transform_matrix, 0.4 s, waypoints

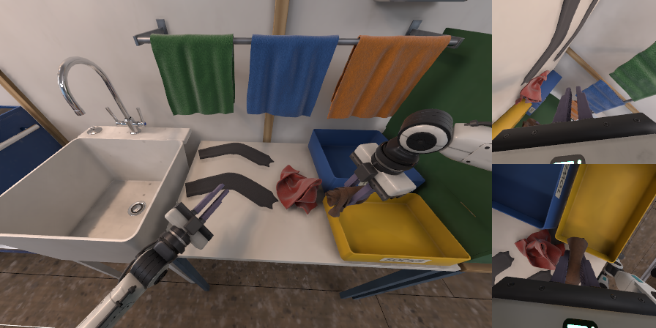R 429 -304 936, 14 3 -99, -97 -20 -14, 23. L 465 76 920, 83 -55 0, 42 63 65, 13. Base. Head 0 45. Camera 152 0 1355, 71 0 -71, 0 -100 0
right matrix: 0.199 -0.970 0.138 0.429 -0.980 -0.198 0.026 -0.304 0.002 -0.141 -0.990 0.936; gripper: 0.023
left matrix: 0.354 0.421 0.835 0.465 0.543 0.635 -0.550 0.076 -0.762 0.648 -0.003 0.920; gripper: 0.013
base: 0.000 0.000 0.000
head: 0.000 0.787

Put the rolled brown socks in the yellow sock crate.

right matrix: -0.049 -0.989 0.139 0.385 -0.999 0.048 -0.008 -0.383 0.001 -0.139 -0.990 0.896; gripper: 0.022
left matrix: 0.355 0.420 0.835 0.465 0.543 0.635 -0.550 0.076 -0.761 0.648 -0.003 0.920
head: 0.002 0.787
